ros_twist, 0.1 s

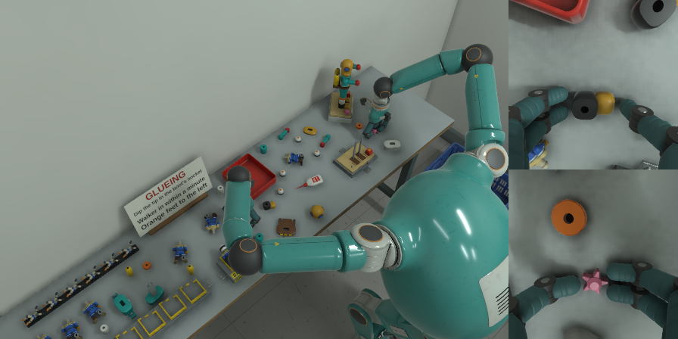R 472 -282 -1, 0 -1 -100, 7 -100 1, 23, tips 0 -20 129, 12 20 130, -12 20 130. L 504 338 16, 0 0 -100, -95 -32 0, 54, tips 0 36 145, 12 -34 146, -12 -34 146. Base. Camera -233 862 1475, 47 -38 -80, -65 -76 -3

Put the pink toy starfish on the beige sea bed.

right_twist: {linear: {x: 0.000, y: 0.000, z: 0.005}, angular: {x: 0.00, y: 0.00, z: 0.00}}
right_gripper: {position: 0.024}
right_thumb: {thumb_x: 0.000, thumb_y: 0.000, thumb_z: 0.000}
right_index: {index_x: 0.000, index_y: 0.000, index_z: 0.000}
right_middle: {middle_x: 0.000, middle_y: 0.000, middle_z: 0.000}
left_twist: {linear: {x: 0.000, y: 0.000, z: 0.000}, angular: {x: 0.00, y: 0.00, z: 0.00}}
left_gripper: {position: 0.055}
left_thumb: {thumb_x: 0.000, thumb_y: 0.000, thumb_z: 0.000}
left_index: {index_x: 0.000, index_y: 0.000, index_z: 0.000}
left_middle: {middle_x: 0.000, middle_y: -0.010, middle_z: -0.002}
cmd_vel: {linear: {x: 0.000, y: 0.000}, angular: {z: 0.00}}
